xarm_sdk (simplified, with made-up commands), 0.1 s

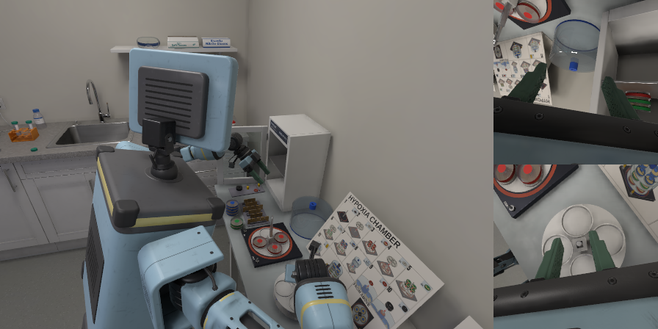R 394 -238 115, 36 45 -81, 76 -65 -2, 37. L 550 197 218, 42 -59 -69, 81 58 0, 80. Base. Camera -72 -628 850, 47 74 -49, 85 -53 2
right.set_servo_cartesian([394.0, -238.1, 114.9, -178.6, -35.4, 48.8])
right.set_gripper_position(290)
left.set_servo_cartesian([550.4, 196.8, 217.9, -179.8, 46.3, 125.8])
left.set_gripper_position(617)
base.move(0.0, 0.0, 0.0)

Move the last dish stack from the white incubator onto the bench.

right.set_servo_cartesian([394.0, -238.3, 114.7, -178.6, -35.4, 48.8])
left.set_servo_cartesian([587.3, 238.5, 216.9, -179.6, 52.6, 132.9])
